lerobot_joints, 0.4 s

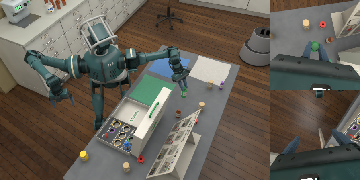R joints -24 138 40 102 -47 87 -142, 406 -255 229, 0 0 -100, 0 100 0, 110. L joints 109 104 -78 116 -102 96 38, 342 547 183, 43 27 -86, 52 -86 -1, 24. Torso joints 252. Base. Camera 1366 211 1343, -67 0 -74, 8 99 -8
{"right_j1.pos": -23.6, "right_j2.pos": 137.9, "right_j3.pos": 40.3, "right_j4.pos": 102.3, "right_j5.pos": -46.8, "right_j6.pos": 86.8, "right_j7.pos": -142.2, "right_grip.pos": 100, "left_j1.pos": 108.9, "left_j2.pos": 104.2, "left_j3.pos": -78.0, "left_j4.pos": 116.0, "left_j5.pos": -101.8, "left_j6.pos": 96.2, "left_j7.pos": 38.0, "left_grip.pos": 22, "t1.pos": 252.1, "forward.pos": 0.0, "left.pos": 0.0, "turn_left.pos": 0.0}

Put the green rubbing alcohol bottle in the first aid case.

{"right_j1.pos": -23.6, "right_j2.pos": 137.8, "right_j3.pos": 40.2, "right_j4.pos": 102.5, "right_j5.pos": -46.9, "right_j6.pos": 86.7, "right_j7.pos": -142.2, "right_grip.pos": 100, "left_j1.pos": 110.5, "left_j2.pos": 101.2, "left_j3.pos": -77.0, "left_j4.pos": 129.7, "left_j5.pos": -95.0, "left_j6.pos": 98.3, "left_j7.pos": 46.3, "left_grip.pos": 18, "t1.pos": 252.9, "forward.pos": -0.1, "left.pos": 0.0, "turn_left.pos": 0.0}
